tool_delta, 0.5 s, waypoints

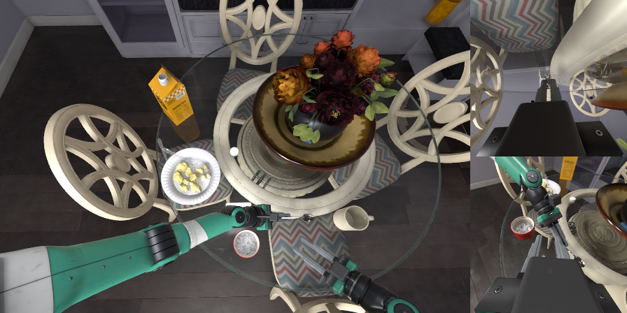R 194 652 -28, -61 58 54, 66 0 75, 26. L 191 786 62, 81 59 2, -3 0 100, 7. Base. Head 42 69. Camera 801, 0 93 36, 100 0 0

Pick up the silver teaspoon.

L479509467496491492497 B500500500
